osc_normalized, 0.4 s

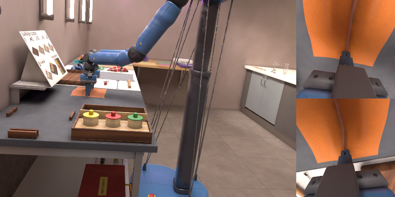R 574 -163 863, 0 0 -100, 99 13 0, 2. L 551 23 863, 1 0 -100, -99 -13 -1, 2. Base. Camera 141 1554 1286, 2 -97 -26, -99 -5 10

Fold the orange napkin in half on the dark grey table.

[0.001, 0.004, 0.091, 0.005, -0.032, -0.002, 0.94, -0.002, -0.002, 0.100, 0.002, -0.026, -0.010, 0.93, 0.000, 0.000, 0.000]
